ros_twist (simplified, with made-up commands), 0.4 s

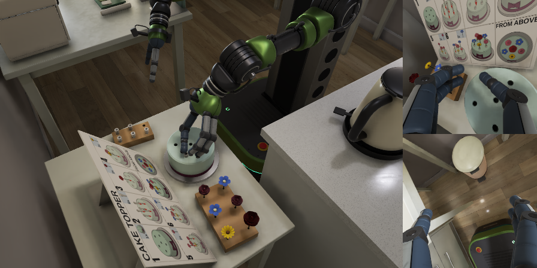R 513 -112 27, 36 13 -92, -36 -89 -27, 126, tips 0 -75 146, 12 74 147, -12 74 147. L 603 308 110, 66 47 -59, 20 -86 -47, 26, tips 0 25 147, 12 -18 146, -12 -18 147. Base. Camera 830 724 730, -34 -55 -77, -85 53 0

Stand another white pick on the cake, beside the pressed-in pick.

right_twist: {linear: {x: 0.000, y: 0.000, z: 0.000}, angular: {x: 0.00, y: 0.00, z: 0.00}}
right_gripper: {position: 0.126}
right_thumb: {thumb_x: 0.000, thumb_y: 0.000, thumb_z: 0.000}
right_index: {index_x: 0.000, index_y: 0.000, index_z: 0.000}
right_middle: {middle_x: 0.000, middle_y: 0.000, middle_z: 0.000}
left_twist: {linear: {x: 0.042, y: -0.159, z: -0.016}, angular: {x: -0.01, y: -0.02, z: -0.15}}
left_gripper: {position: 0.021}
left_thumb: {thumb_x: 0.000, thumb_y: -0.017, thumb_z: -0.006}
left_index: {index_x: 0.000, index_y: 0.000, index_z: 0.000}
left_middle: {middle_x: 0.000, middle_y: 0.000, middle_z: 0.000}
cmd_vel: {linear: {x: 0.000, y: 0.000}, angular: {z: 0.000}}
